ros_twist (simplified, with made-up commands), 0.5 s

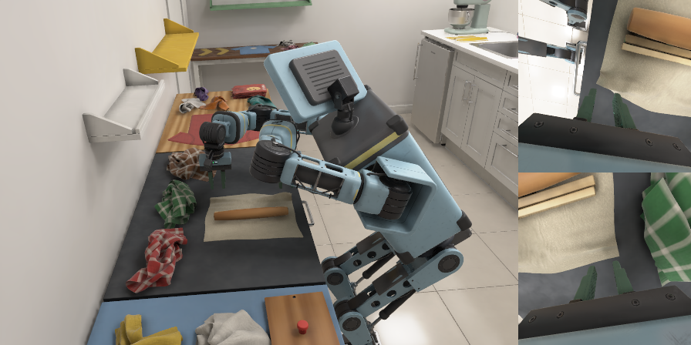R 569 -145 852, 0 -2 -100, 100 0 0, 30. L 322 -115 854, 0 -1 -100, 100 0 0, 30. Base. Camera 476 1203 1600, -4 -88 -46, -100 7 -4

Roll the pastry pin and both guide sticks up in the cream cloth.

right_twist: {linear: {x: 0.002, y: 0.001, z: -0.024}, angular: {x: -0.02, y: 0.02, z: 0.00}}
right_gripper: {position: 0.030}
left_twist: {linear: {x: 0.050, y: -0.018, z: -0.022}, angular: {x: 0.00, y: 0.00, z: -0.18}}
left_gripper: {position: 0.030}
cmd_vel: {linear: {x: 0.000, y: 0.000}, angular: {z: 0.000}}
